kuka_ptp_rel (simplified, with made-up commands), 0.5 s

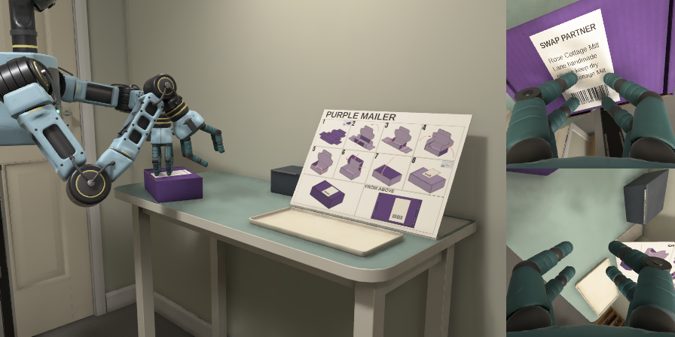R joints 24 13 -16 125 13 -108 18, 514 -170 949, 59 6 -81, 80 9 59, 42, tips 18 -29 131, 19 29 131, -19 29 131, -19 -29 131. L joints 77 26 -84 106 78 -93 158, 408 35 878, 1 0 -100, -21 -98 0, 30, tips 19 23 131, 19 -23 130, -19 -23 131, -19 23 131. Torso joints 653. Base. Camera 266 -1377 1126, 29 94 -17, 96 -29 0

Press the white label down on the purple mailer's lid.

R: PTP_REL {A1 0.08, A2 -0.01, A3 0.03, A4 -0.27, A5 0.04, A6 0.13, A7 -0.07}
R: GRIP(41.8)
L: PTP_REL {A1 0.36, A2 -0.74, A3 0.42, A4 -3.80, A5 0.30, A6 0.10, A7 -3.07}
L: GRIP(30.0)
